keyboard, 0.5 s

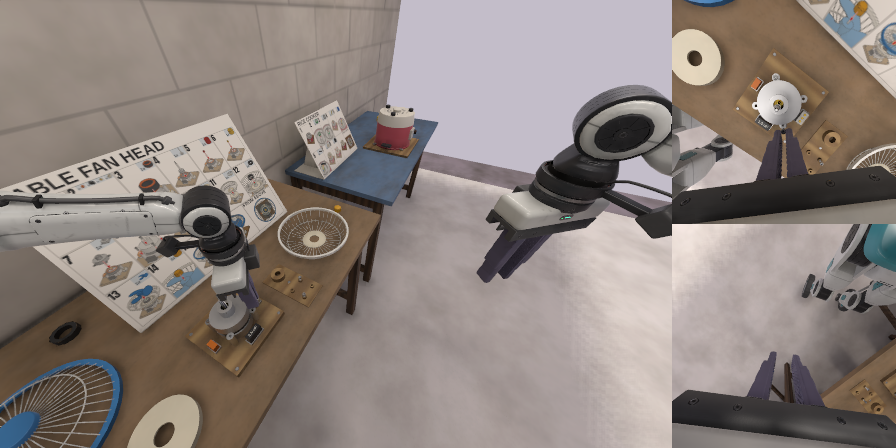R 288 340 238, 0 100 0, -98 0 -21, 28. L -190 471 254, 0 100 0, -29 0 96, 8. Base. Camera 569, 0 68 73, 100 0 0

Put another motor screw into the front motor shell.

L> a1 f4 s1 x8
